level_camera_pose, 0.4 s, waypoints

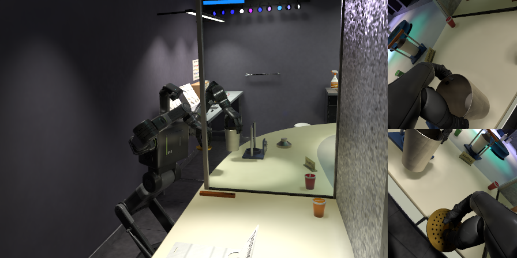R 30 513 1795, 0 100 0, 100 0 -5, 7, tips 15 33 124, 25 53 126, 7 56 125, -11 43 56, -22 41 51. L 202 483 1953, 0 100 0, -67 0 74, 79, tips 15 1 124, 23 -93 125, 6 -93 125, -10 -43 56, -22 -42 51. Base. Camera 663, -1 23 97, 100 5 0
R508628699500600500600500495007t500500500i500500500m500500500r500500500l500500500 L550621738500600500433500574079t500500500i500500500m500500500r500500500l500500500 B500500500

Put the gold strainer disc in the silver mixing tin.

R507628699500600500600500495000t503513496i497490496m499495497r501499500l501499501 L550620739500600500433500574064t500473500i498517500m501511499 B458581542
